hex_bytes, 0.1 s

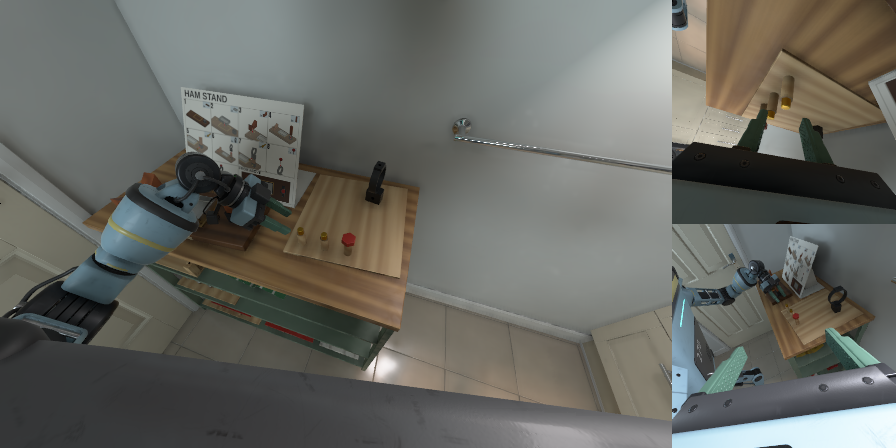R 341 159 112, -78 45 45, 52 6 85, 110. L -125 418 359, 63 77 8, -8 -4 100, 45. Base. Camera 529, 0 77 64, 100 0 0

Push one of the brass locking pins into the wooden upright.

8008008008008008000008037FB80F80280F7E2967800800800
